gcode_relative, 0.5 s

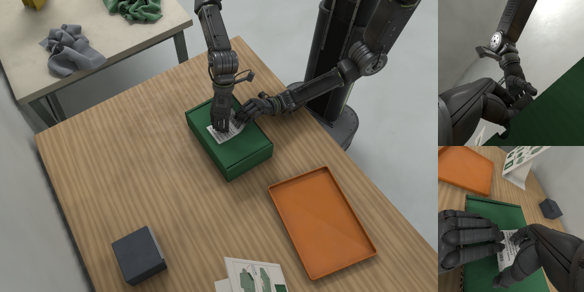R 554 -13 883, -19 -7 -98, 85 49 -20, 69, tips 12 -2 105, 18 80 105, 4 79 105, -10 81 102, -23 81 90. L 535 13 890, 95 -21 -21, -21 5 -98, 3, tips 14 -31 104, 18 -46 105, 3 -47 106, -10 -44 102, -23 -43 92. Base. Camera 1013 463 1872, -32 -38 -87, -69 72 -6

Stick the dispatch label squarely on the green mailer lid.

T1 G91 G1 X0.0 Y0.0 Z0.0 A0.0 B0.0 C0.0 S68.8
T1 M100 (index) -0.9 2.2 -0.1
T1 M100 (middle) -0.9 -0.3 0.6
T2 G91 G1 X-0.4 Y0.5 Z5.0 A0.0 B0.0 C0.0 S40.6
T2 M100 (thumb) -1.4 24.4 -0.6
T2 M100 (index) 0.0 -13.7 -0.1
T2 M100 (middle) 0.0 -12.9 -0.1
T2 M100 (ring) 0.0 -16.7 0.2
T2 M100 (little) 0.0 -18.8 -0.2
